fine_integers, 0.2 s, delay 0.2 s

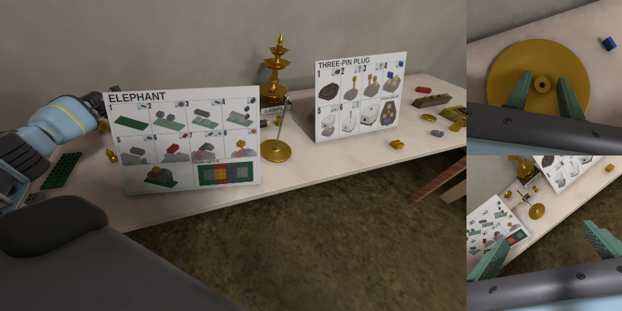R 413 -197 423, 69 39 -60, 31 -92 -24, 110. L 623 699 24, 68 3 -73, 6 -100 1, 38. Base. Head 26 46. Camera 203 35 484, 63 30 -72, 43 -90 0
41297,-19680,42328,-25191,-2628,-11544,11000,62291,69900,2401,-29095,-850,-11421,3799,0,0,0,4495,8008

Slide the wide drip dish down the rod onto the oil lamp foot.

41273,-19679,42340,-25186,-2631,-11547,11000,62346,69928,2120,-29070,-868,-11421,3800,7,-25,2,4490,8007
